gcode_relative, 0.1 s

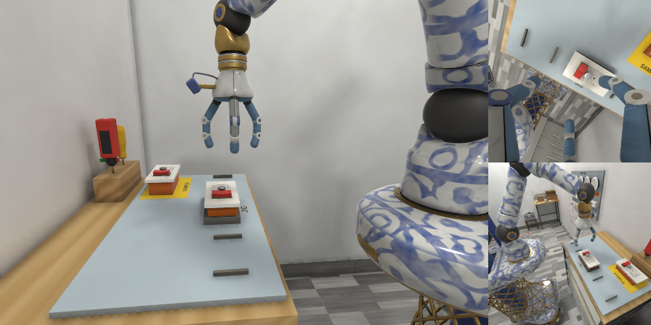R 452 -140 193, 0 8 -100, -2 -100 -8, 99, tips 0 -58 147, 50 29 147, -50 29 147. Base. Camera 495 409 302, -12 -96 -27, -99 12 1

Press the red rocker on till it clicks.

M2
